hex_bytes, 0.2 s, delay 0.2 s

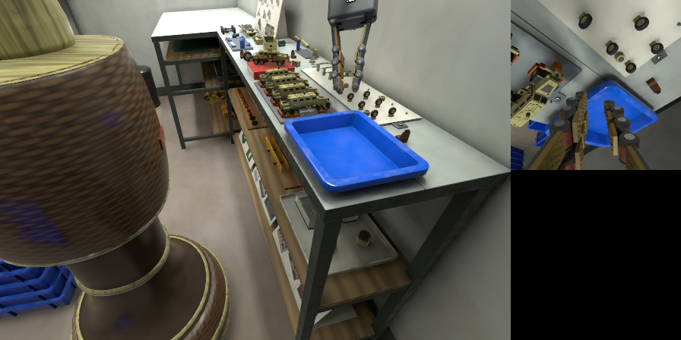R 187 191 529, -8 82 -57, 88 -21 -42, 21. Base. Camera 1052, -2 62 78, 100 4 0

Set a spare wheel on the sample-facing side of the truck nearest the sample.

82288881D7317346B0D6F800800800
